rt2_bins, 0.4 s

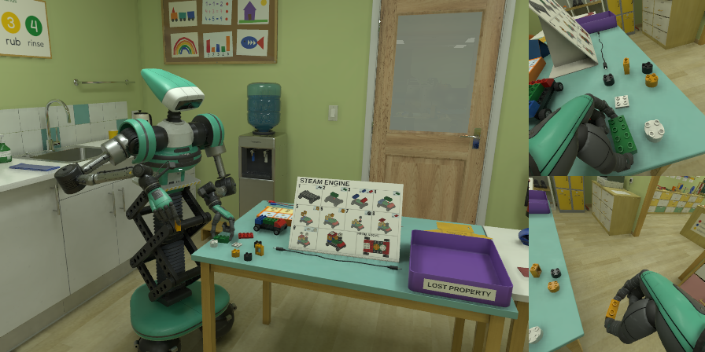R 460 -304 153, 17 38 -91, 91 -42 0, 15, tips 15 26 124, 16 67 125, 6 45 62, -10 43 56, -22 42 51. L 454 -74 19, 19 -38 -91, -90 -44 0, 39, tips 15 -10 124, 15 -83 126, 6 -44 74, -10 -40 66, -21 -39 59. Base. Camera 1620 -1143 655, -64 73 -23, 75 66 1

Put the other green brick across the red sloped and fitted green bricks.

0 128 128 128 128 128 128 255 128 128 128 128 128 128 128 128 128 128 128 128 128 128 128 128 128 128 128 128 128 198 130 109 120 131 146 120 128 128 125 128 128 126 129 127 126 128 128 128
